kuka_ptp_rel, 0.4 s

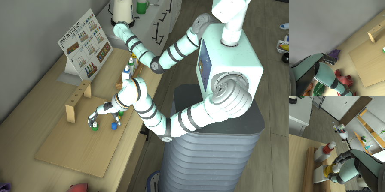R joints 37 5 53 86 4 -157 156, 339 -517 937, 0 0 -100, -88 -47 0, 23, tips 13 20 104, 20 56 105, 5 55 105. L joints 38 -10 16 125 61 -165 62, 454 214 1104, 0 0 -100, -100 0 0, 81, tips 13 10 103, 18 -89 104, 3 -89 105. Torso joints 346. Base. Camera 391 990 1926, -7 -75 -66, -100 2 7

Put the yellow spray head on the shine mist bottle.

R: PTP_REL {A1 -6.96, A2 0.00, A3 -8.20, A4 6.95, A5 1.29, A6 6.43, A7 -16.24}
R: GRIP(27.4)
R: SET_thumb({thumb_x -1.0, thumb_y -14.9, thumb_z 3.0})
R: SET_index({index_x 1.4, index_y 10.0, index_z 1.8})
R: SET_middle({middle_x 0.0, middle_y 7.8, middle_z 1.9})
L: PTP_REL {A1 0.13, A2 -0.33, A3 0.23, A4 0.23, A5 0.03, A6 -0.43, A7 -0.02}
